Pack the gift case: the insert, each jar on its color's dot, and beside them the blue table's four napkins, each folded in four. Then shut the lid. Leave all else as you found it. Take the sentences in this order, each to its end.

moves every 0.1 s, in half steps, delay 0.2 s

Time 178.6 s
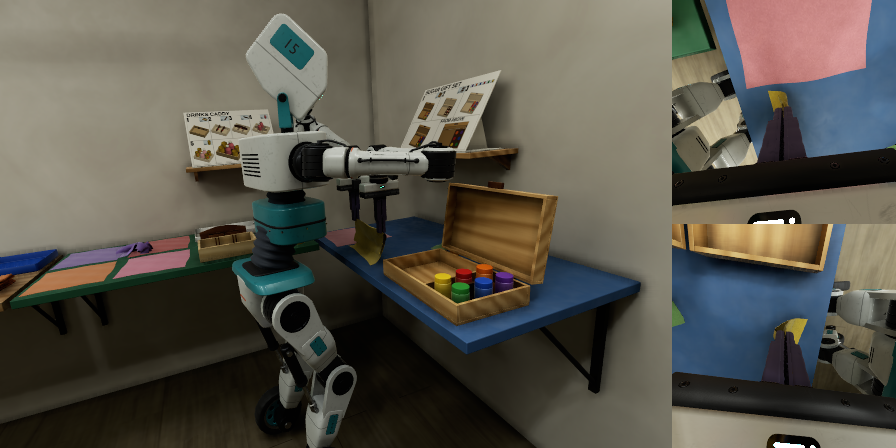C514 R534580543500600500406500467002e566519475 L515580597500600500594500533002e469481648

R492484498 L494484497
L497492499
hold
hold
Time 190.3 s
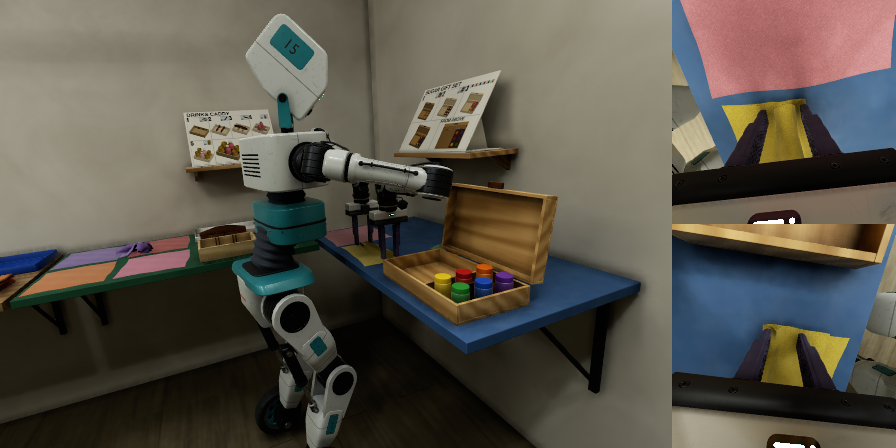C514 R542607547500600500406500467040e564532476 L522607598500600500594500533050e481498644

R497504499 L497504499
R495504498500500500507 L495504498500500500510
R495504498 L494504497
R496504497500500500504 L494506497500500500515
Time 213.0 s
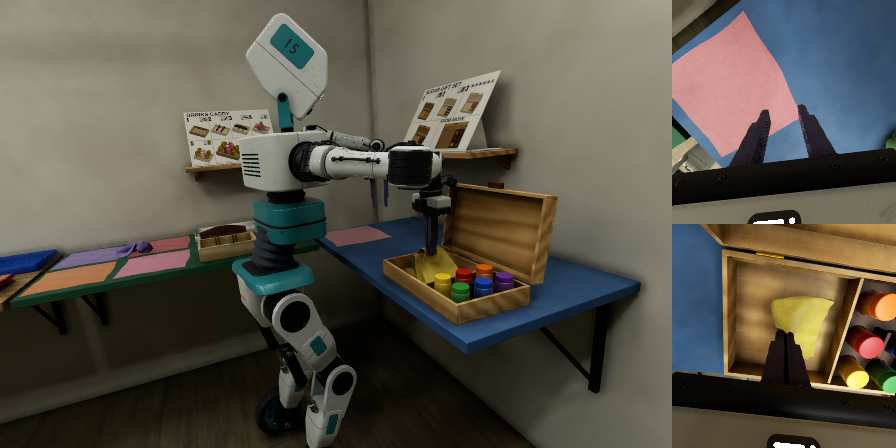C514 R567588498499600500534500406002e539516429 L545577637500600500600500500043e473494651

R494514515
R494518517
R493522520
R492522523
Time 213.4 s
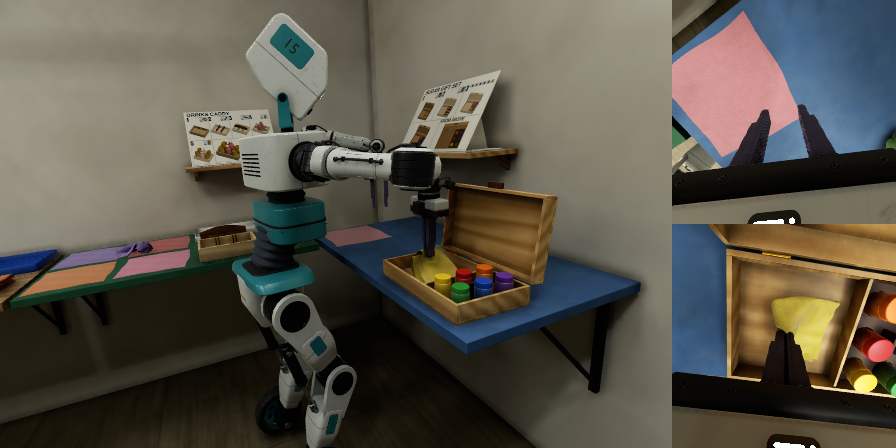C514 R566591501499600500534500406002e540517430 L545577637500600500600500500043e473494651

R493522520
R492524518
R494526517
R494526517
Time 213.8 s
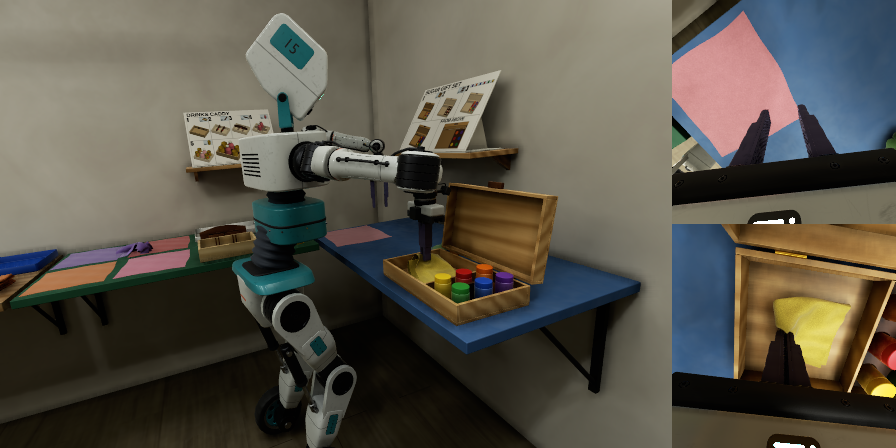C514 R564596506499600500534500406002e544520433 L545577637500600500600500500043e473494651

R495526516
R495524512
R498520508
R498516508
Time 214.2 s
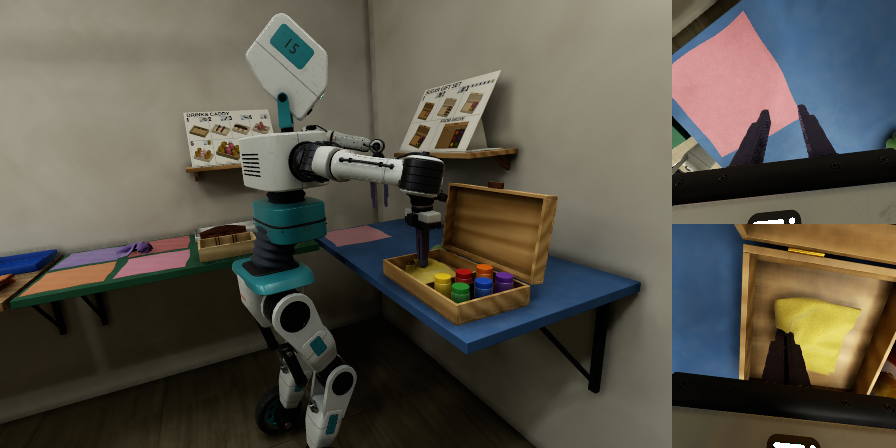C514 R563602509499600500534500406002e546523436 L545577637500600500600500500043e473494651

R498512505
R498508501
hold
hold
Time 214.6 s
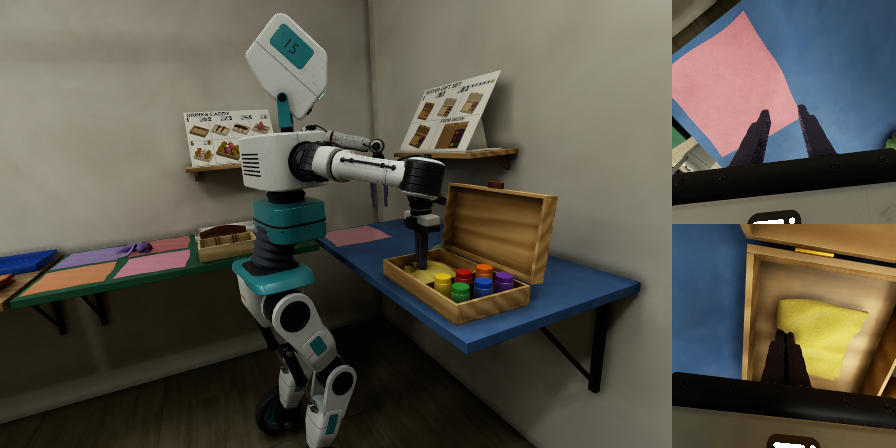C514 R562604511500600500534500406002e547524438 L545577637500600500600500500043e473494651

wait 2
R499504498
R498502497
R501500490
R506500485
R505502481
R507502480
R505502481
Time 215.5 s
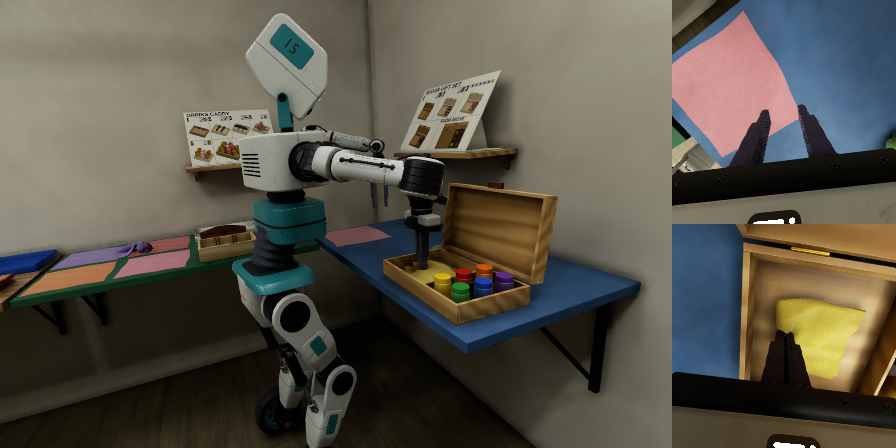C514 R563603509500600500534501406002e546523437 L545577637500600500600500500043e473494651

R505502484
R504500491
R503500496
hold
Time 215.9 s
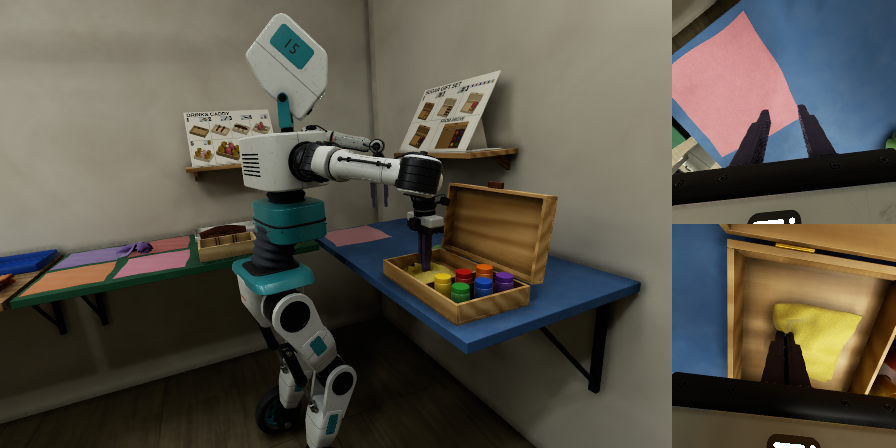C514 R564604505499600500534500406002e544522434 L545577637500600500600500500043e473494651

hold
R500500500499500498516
hold
R499500503
R498500505
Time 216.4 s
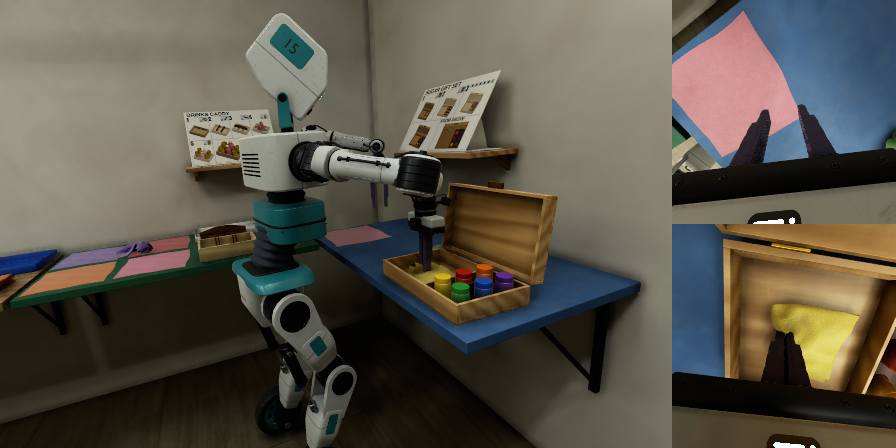C514 R564604505500600500534500406002e544522434 L545577637500600500600500500043e473494651

R497498511
R496498514
R494498515
R493500516
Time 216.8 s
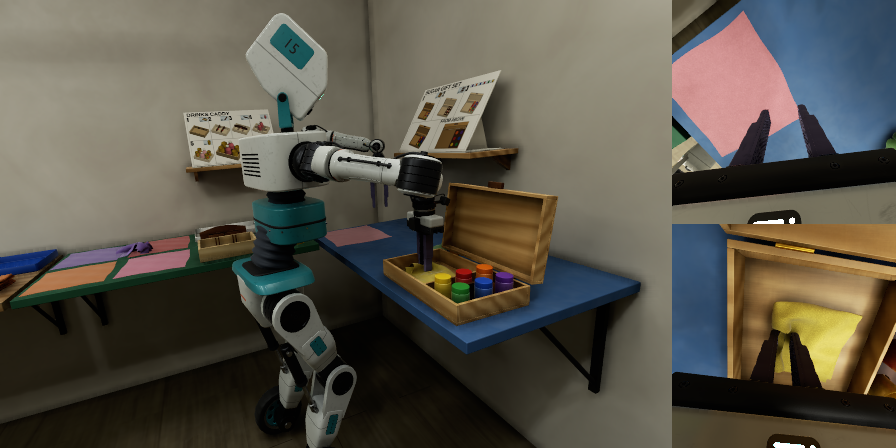C514 R564603506500600500534500406018e545522435 L545577637500600500600500500043e473494651

R494500517
R495500519
R495498519
R494494517
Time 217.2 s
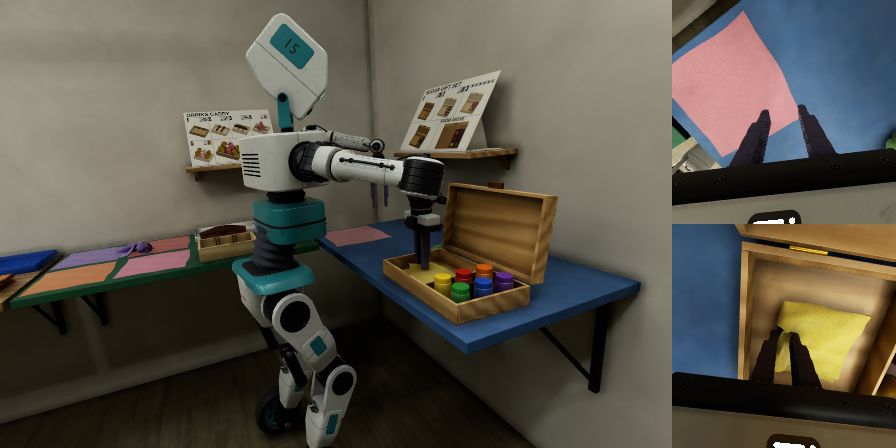C514 R562603510500600500534500406018e547524437 L545577637500600500600500500043e473494651

R495486512
R497476506
R499458503
R500440500
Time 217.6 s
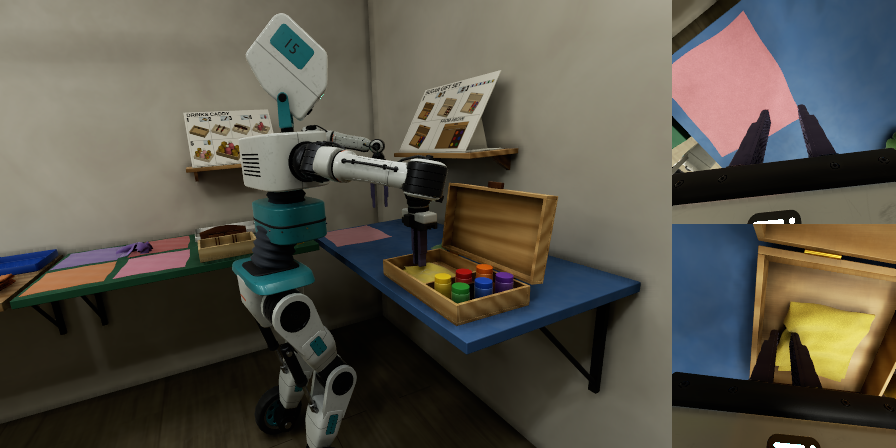C514 R561602513500600500534500406018e549525440 L545577637500600500600500500043e473494651

R499428503
R497426506
R496436509
R496452509e510482510
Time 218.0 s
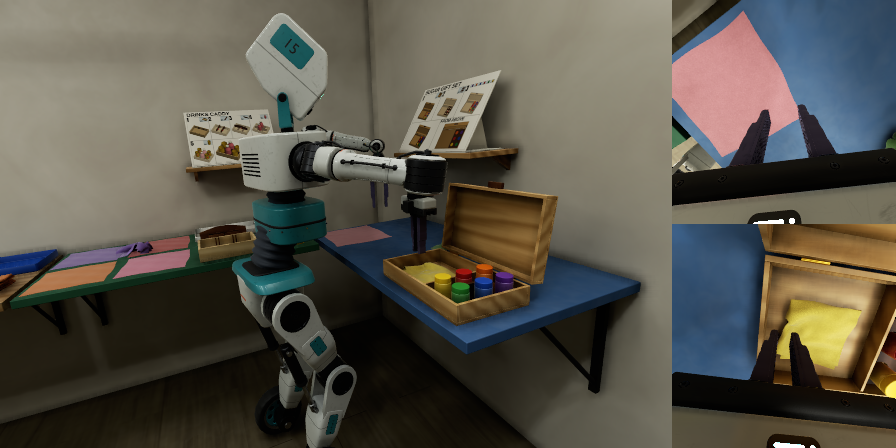C514 R561589514500600500534500406018e549522439 L545577637500600500600500500043e473494650

R497474506e508488509
hold
hold
hold
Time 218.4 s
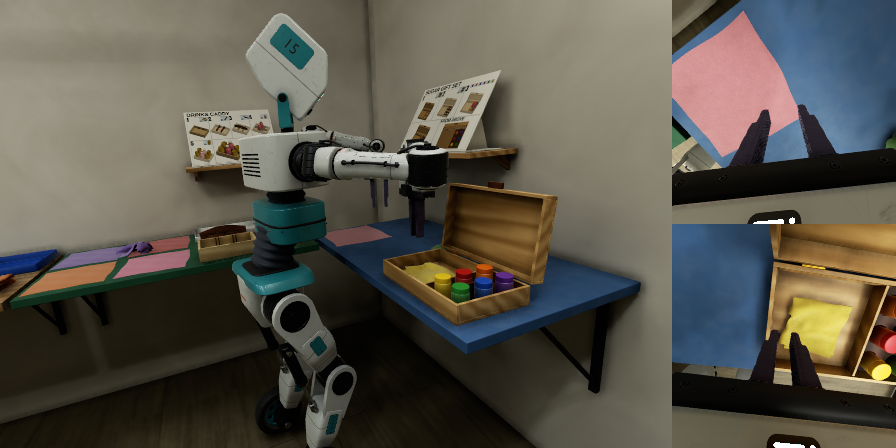C514 R560579515501600500534500406018e551519441 L545577637500600500600500500043e473494650

R499502507500504500500
R495502516500510500504
R494502526500518500500
R491502533500524500508
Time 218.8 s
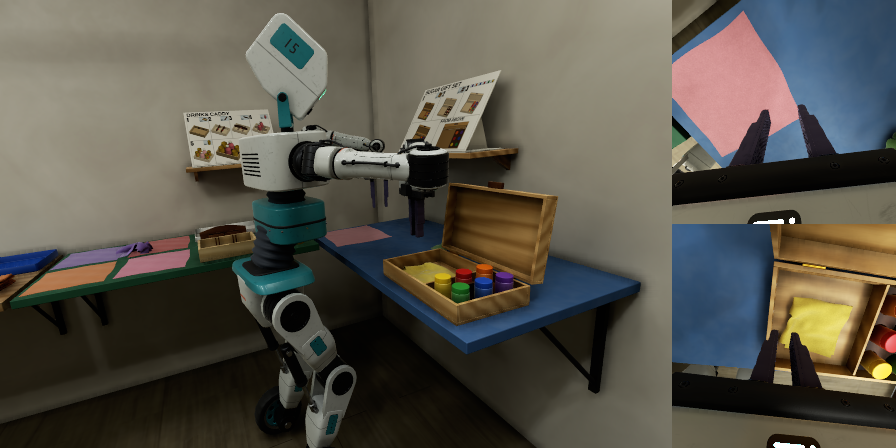C514 R560579516500600500533500406018e551519442 L545577637500600500600500500043e473494651

R489502541500528500500
R486502549500534500505
R486502552500536500500
R486504552500536500504
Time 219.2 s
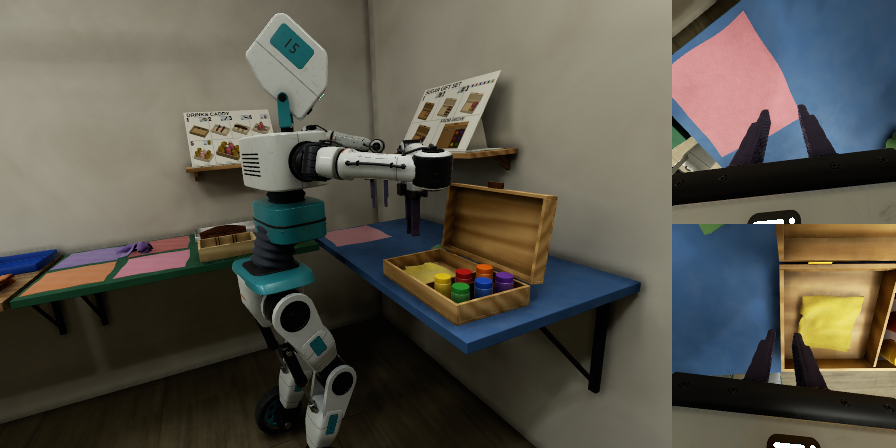C514 R558579523500600500516500401026e556521449 L545577637500600500600500500043e473494651

R486504552500536500500
R486504552500536500504
R486502552502534499500
R486502552502534499505
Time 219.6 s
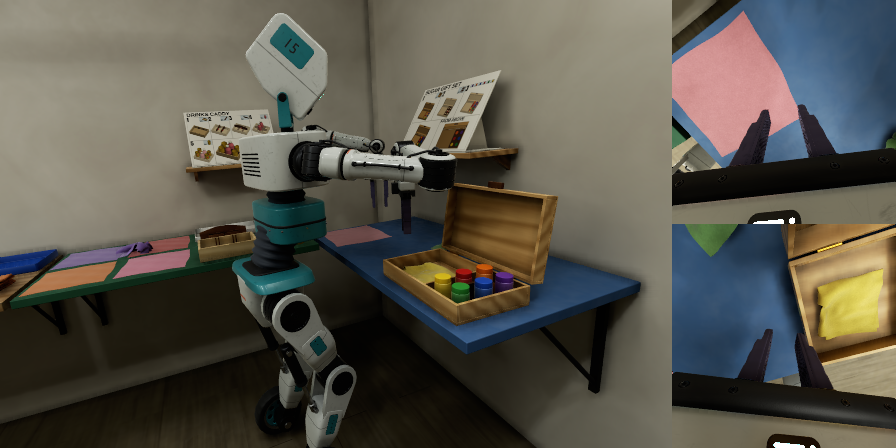C514 R555580534500600499489499401035e561523461 L545577637500600500600500500043e473494651

R487504551500536500500
R489506550501536502500e511498551
R491506544503536501500e506502540
R492506539502536499500e504506536
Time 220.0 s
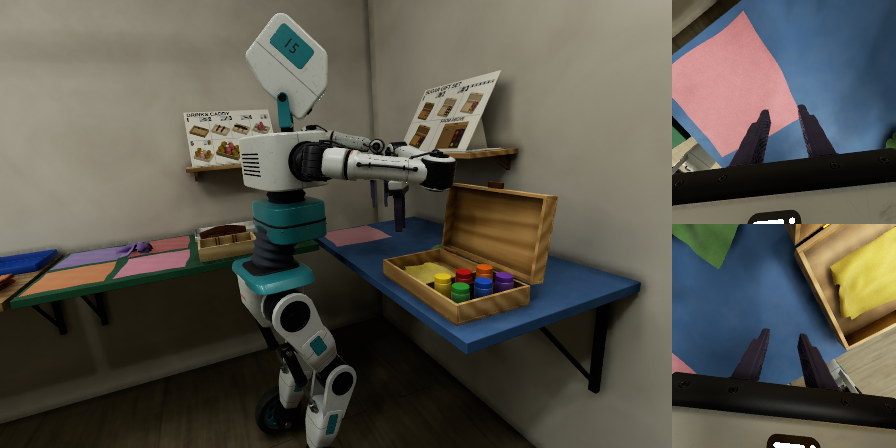C514 R552581546500600499463499407044e565525473 L545577637500600500600500500043e473494650

R495506535502536499500
R496506534500536500500
R496506534500534500500
R496508534500534500500
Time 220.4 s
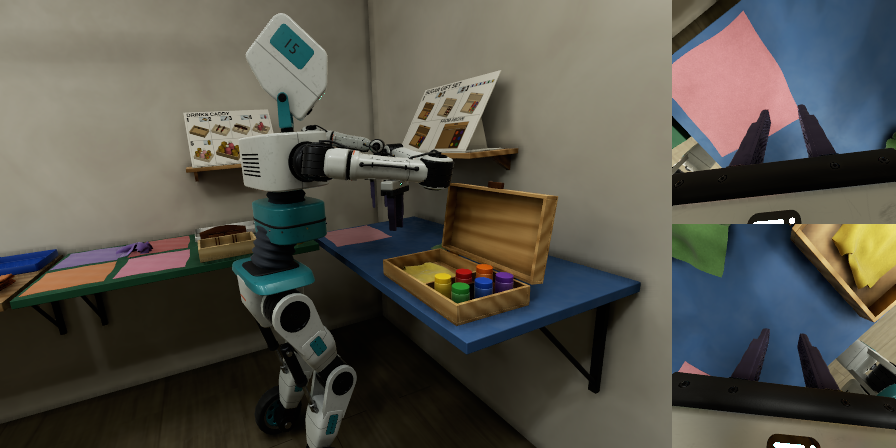C514 R550582555500600500439499421044e566526482 L545577637500600500600500500043e473494650

R496508534502536499500
R496506534502536499500
R496506534500536500500
R496508534500536500500
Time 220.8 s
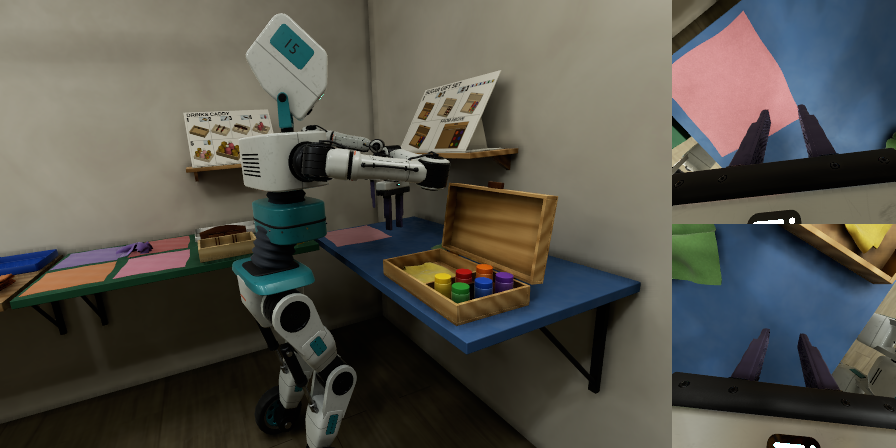C514 R549584562499600500420499440044e566527490 L545577637500600500600500500043e473494650

R496508534502534499500
R496508534502534499500
R496506534500536500500
R496506534500534500500
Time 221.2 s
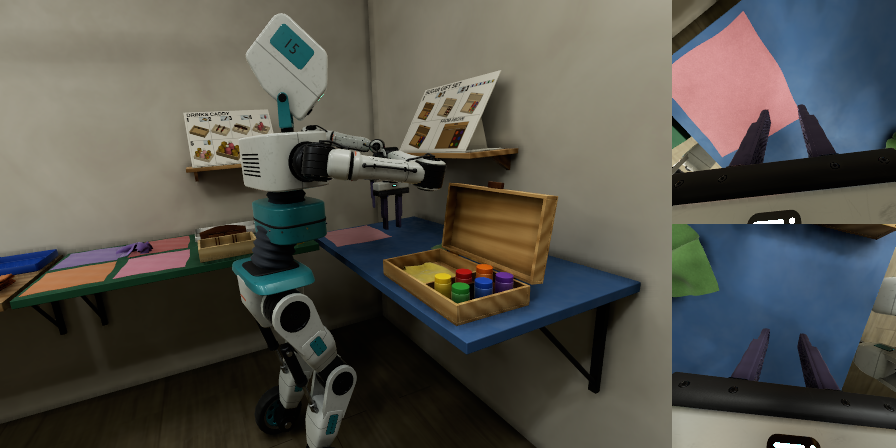C514 R548585570499600500407499464044e565528497 L545577637500600500600500500043e473494650

R498506529502530499500
R499506523502526499500
R499504519500518500500
R498502513500512500500
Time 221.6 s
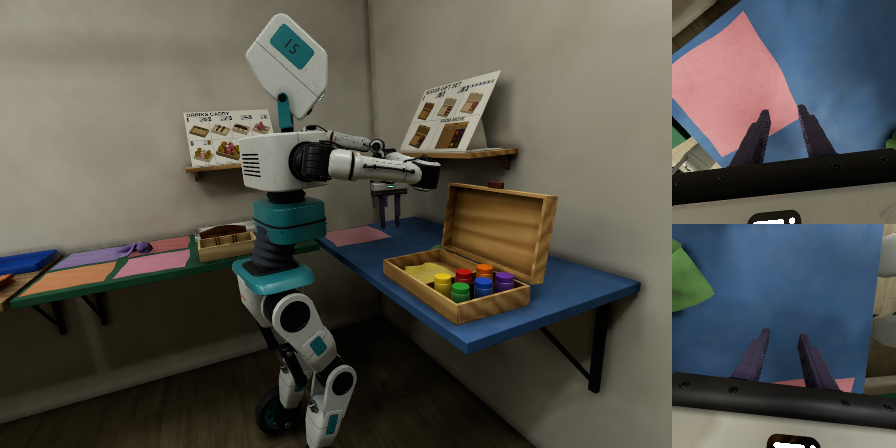C514 R548587577499600500401499489044e564530504 L545577637500600500600500500043e473494650

R499500507
R501500502502502499500
R500500500
hold
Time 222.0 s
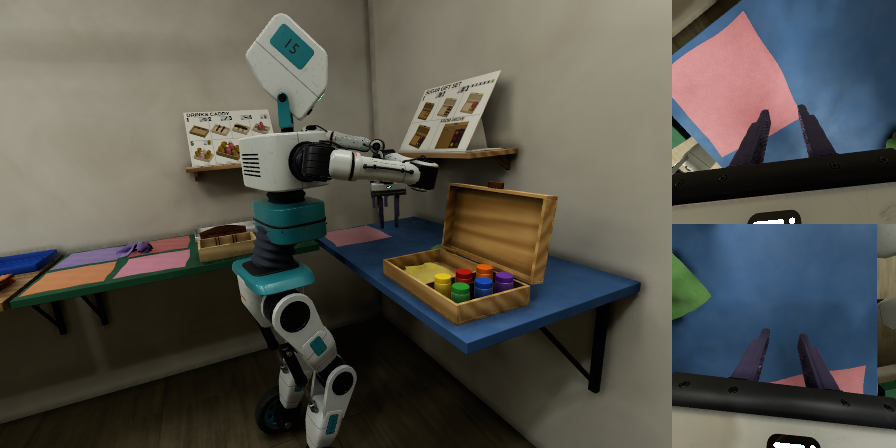C514 R547587580499600500400499500044e563530507 L545577637500600500600500500043e473494650

B500500501
B500500509
B500500524
B500500541
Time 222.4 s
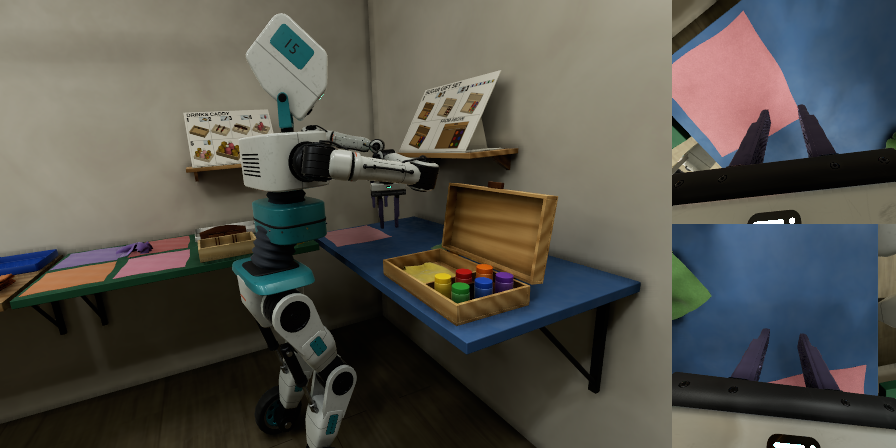C514 R547587580500600501400500500044e563530507 L545577637500600500600500500043e473494651

R497500504 L497500504 B500500554
B500500563
B500500567
B500500565
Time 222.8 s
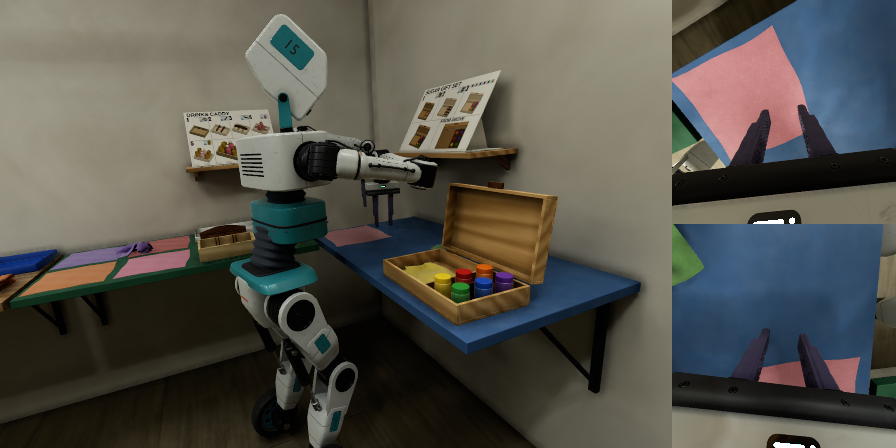C514 R541587591499600501401499489044e565530520 L533577648500600500599500511043e460494653

B500500558
B500500548
B500500534
R502500499 B500500516
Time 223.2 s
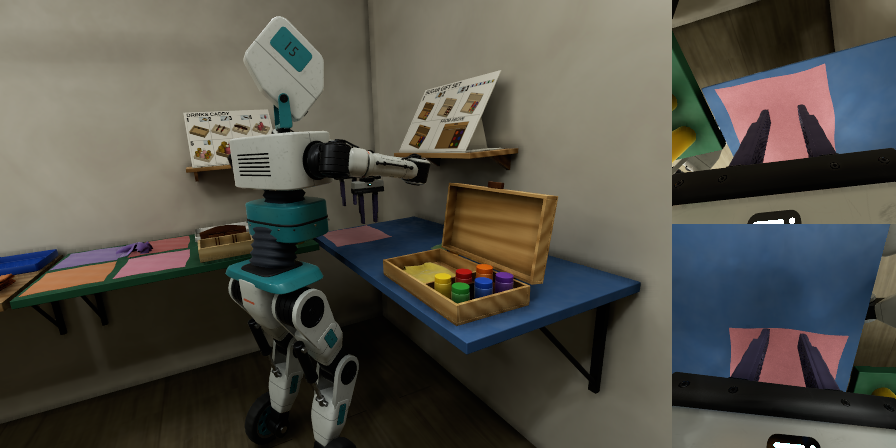C514 R528587608500600500405500470044e566530544 L509577662500600500595500530043e436494653

R503500498 L503500498
hold
hold
hold
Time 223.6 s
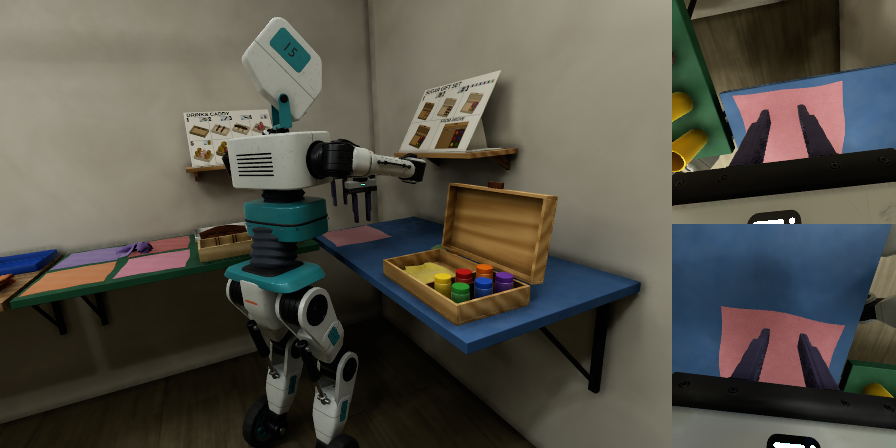C514 R524587613500600500407500464044e565530551 L501577666500600500593500536043e429494652

R500506500 L500510500
R500514500 L503520501
R501522502 L504532503
R499528503 L504544503
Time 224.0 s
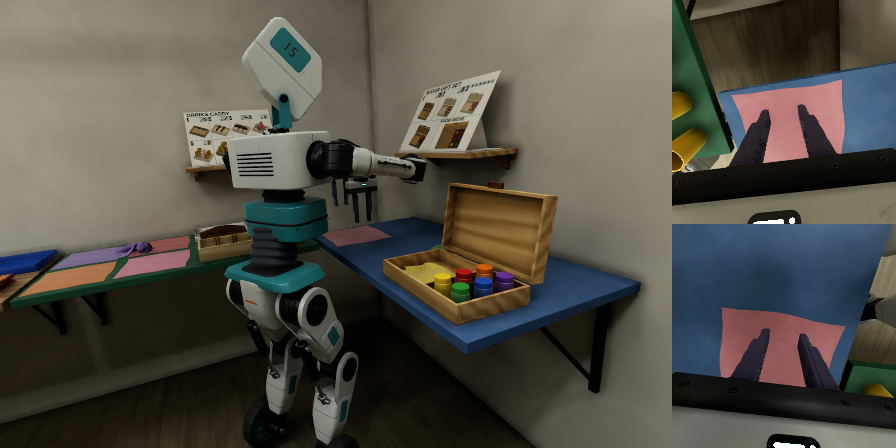C514 R524588613499600500407500464044e565530550 L501578666500600500593500536043e429495652

R498536501 L505556502
R500542500499500498500 L505562502
R501544502 L505566502
R498542501 L504566503
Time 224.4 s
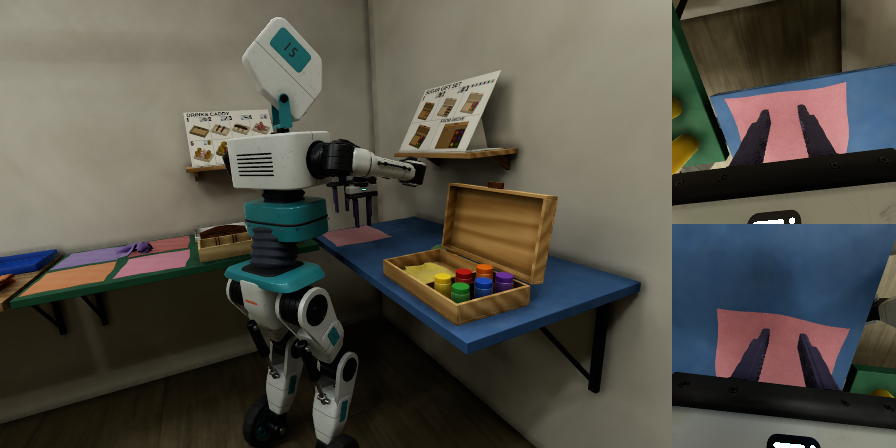C514 R524594613499600500407500464044e564533550 L502587666500600500593500536043e432500653

R500538500 L502558503
R500532500 L500546500
R500522500 L502534499
R500516500 L500524500
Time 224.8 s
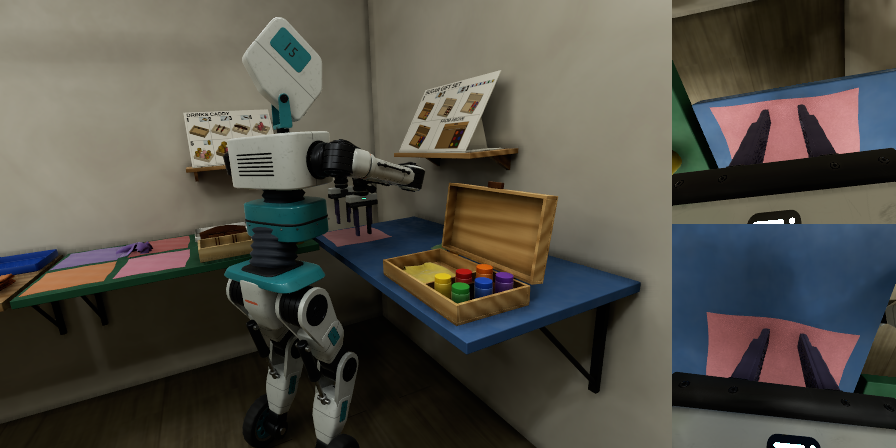C514 R524603613500600500407500464044e563537550 L503601667500600500593501536043e434507653

R500510500 L500514500
hold
hold
hold
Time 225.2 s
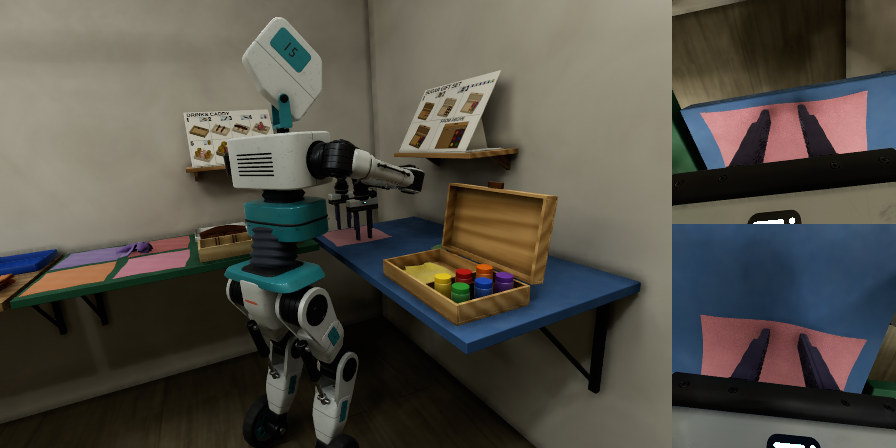C514 R524607613500600500407500464044e563539549 L503607666500600500593500536043e435511652

R500500500
R500502500 L500502500
R500504500 L500504500
R500506500 L500506500
L500506500
R500502500 L500506500
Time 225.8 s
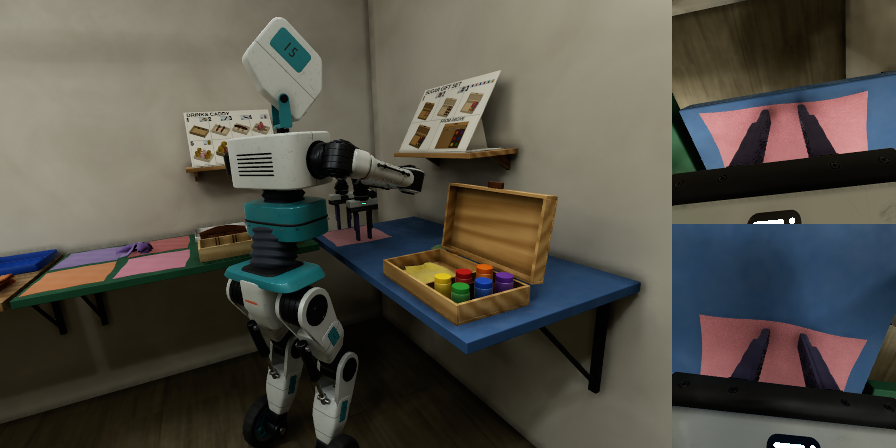C514 R524607613500600500407500464044e563539549 L503607666500600500593500536043e435511652

R500502500 L500506500
hold
R500502500 L500504500
R500502500 L500504500
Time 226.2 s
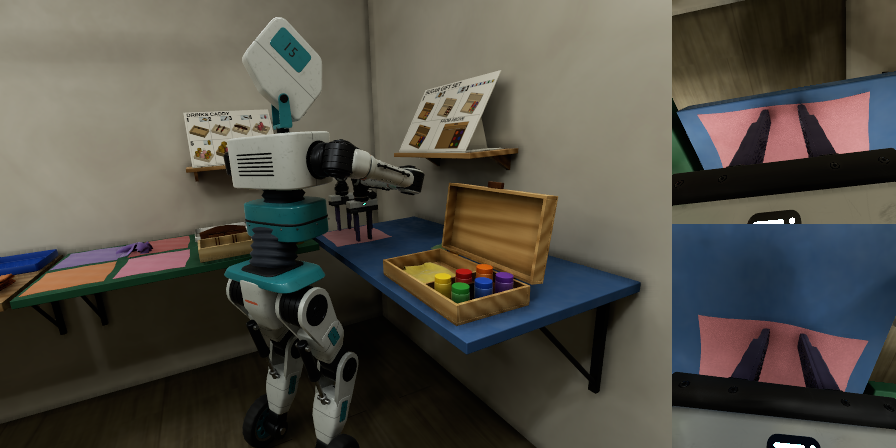C514 R524608613500600500407500464044e563539549 L503609666500600500593500536043e436512652

R500504500 L500506500
hold
R501502502500500500496 L500506500500500500496
R501502502500500500494
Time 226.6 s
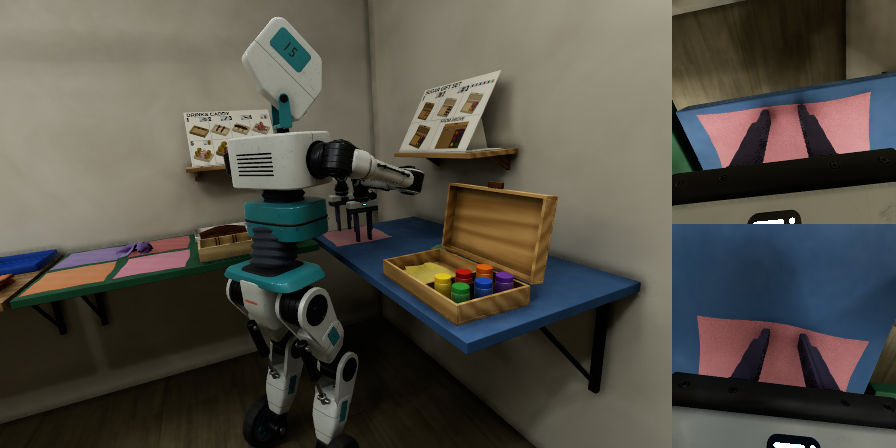C514 R524609613500600500407500464044e563540549 L503609666500600500593500536043e436512652

R500504500500500500493 L500506500500500500496
hold
R500506500
hold
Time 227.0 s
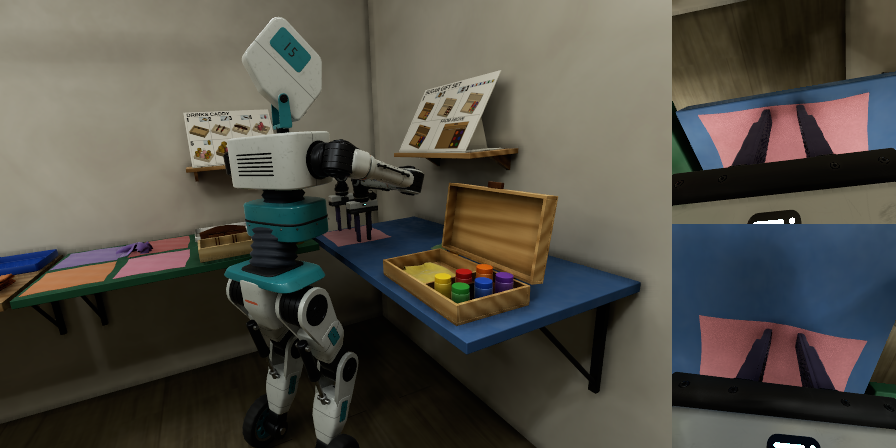C514 R524609613500600500407500464037e563540549 L503609666500600500593500536039e436512652

R500506500500500500497 L500506500500500500495
hold
hold
hold
hold
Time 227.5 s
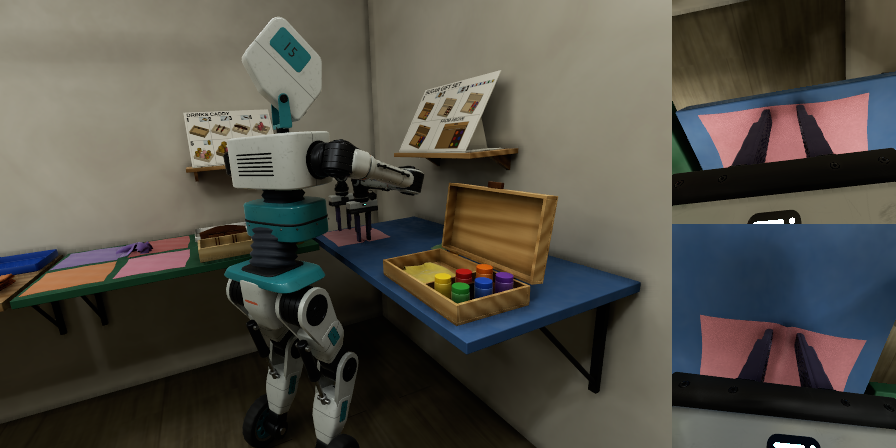C514 R524609613500600500407500464034e563540549 L503609666500600500593500536039e436512652

L498508501
R502506499500500500496 L498508501500500500497
hold
L500506500
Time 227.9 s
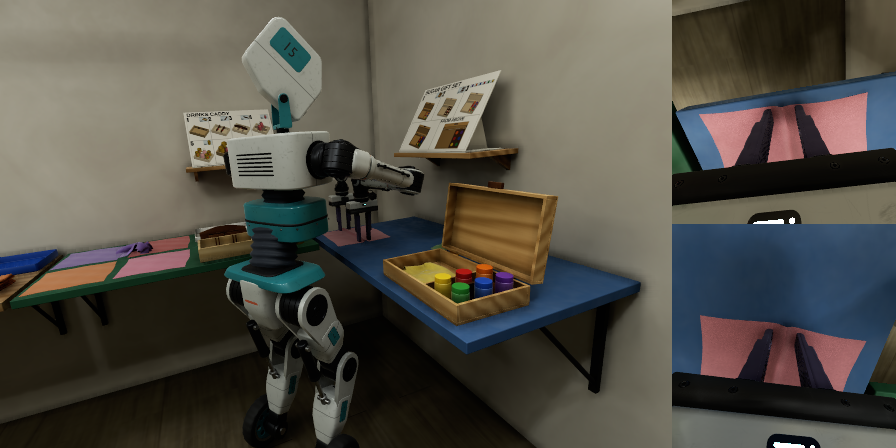C514 R524609613500600500407500464034e563540549 L503609666500600500593500536035e436512652

hold
hold
hold
R502506499500500500496 L500508500500500500495
hold
